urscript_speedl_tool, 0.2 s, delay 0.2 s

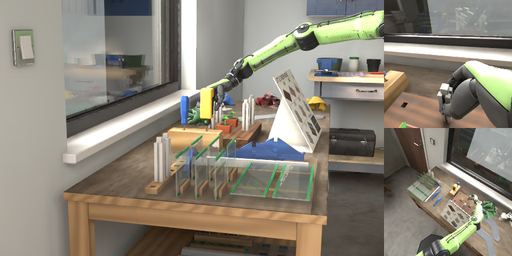R 81 332 2119, -16 82 -55, -96 0 28, 20, tips 15 29 124, 24 63 126, 7 64 125, -10 43 56. Base. Camera 451, 0 19 98, 100 0 0

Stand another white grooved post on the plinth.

speedl(in_tool([0.000, 0.000, 0.000, 0.00, 0.00, 0.00]), a=5)
rq_move(185)
set_thumb([0.000, -0.014, 0.002])
set_index([0.001, 0.014, 0.001])
set_middle([0.000, 0.017, 0.001])
set_ring([0.000, 0.000, 0.000])
set_base([0.000, 0.000, 0.00])
